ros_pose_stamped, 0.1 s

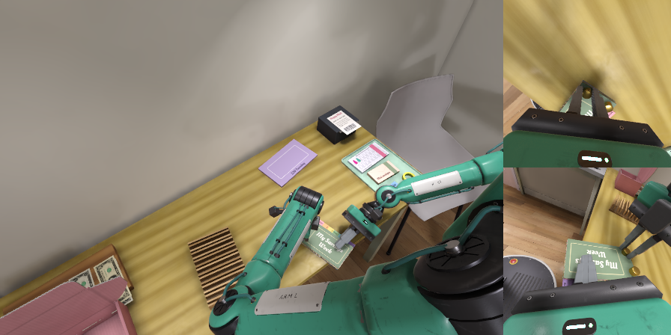R 336 63 29, 0 87 -49, 87 24 43, 0. L 434 133 27, 1 -1 -100, 63 -78 1, 18. Base. Camera 134 478 983, 52 -31 -80, -59 -81 -6
right_pose: {position: {x: 0.3357, y: 0.0632, z: 0.0286}, orientation: {x: -0.434, y: -0.746, z: -0.436, w: 0.254}}
right_gripper: {position: 0.0000}
left_pose: {position: {x: 0.4343, y: 0.1326, z: 0.0272}, orientation: {x: 0.943, y: 0.332, z: 0.005, w: 0.005}}
left_gripper: {position: 0.0183}
base: {forward: 0.0000, left: 0.0000, turn_left: 0.000}

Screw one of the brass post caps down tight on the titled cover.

right_pose: {position: {x: 0.3376, y: 0.0628, z: 0.0259}, orientation: {x: -0.435, y: -0.748, z: -0.435, w: 0.249}}
left_pose: {position: {x: 0.4299, y: 0.1323, z: 0.0235}, orientation: {x: 0.969, y: 0.249, z: 0.001, w: 0.002}}
left_gripper: {position: 0.0000}
